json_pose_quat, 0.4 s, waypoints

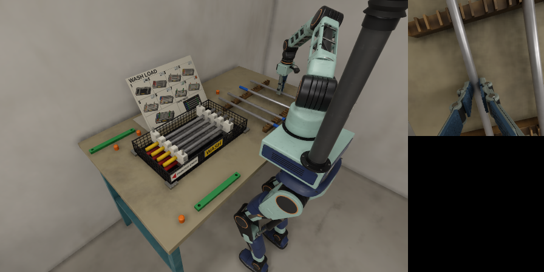R 385 -505 42, 0 0 -100, -1 100 0, 16. Base. Camera -180 715 752, 55 -52 -65, -70 -71 -1
{"arm": {"position": [0.385, -0.505, 0.042], "rotation": [0.001, 0.006, -1.000, 0.001], "gripper": 0.016}, "base": [0.000, 0.000, 0.000]}

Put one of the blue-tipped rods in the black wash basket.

{"arm": {"position": [0.388, -0.491, 0.125], "rotation": [-0.001, -0.083, -0.997, 0.002], "gripper": 0.000}}
